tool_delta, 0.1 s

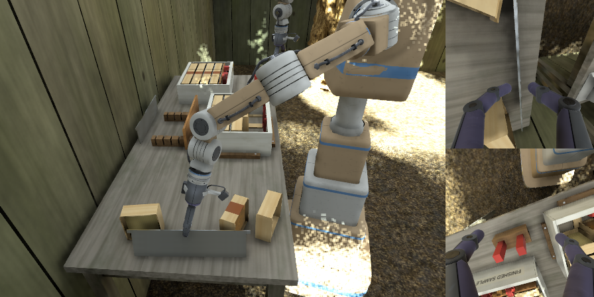R 255 492 1390, 0 100 0, -47 0 -88, 111, tips 0 -64 146, 0 64 146. L -124 635 516, -26 92 -28, -4 -30 -95, 25, tips 0 21 146, 0 -21 147. Base. Camera 728, -2 58 81, 100 4 0

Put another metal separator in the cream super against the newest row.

R500500500500500500499t500500500i500500500 L504500514500500500499t500501500i500500500
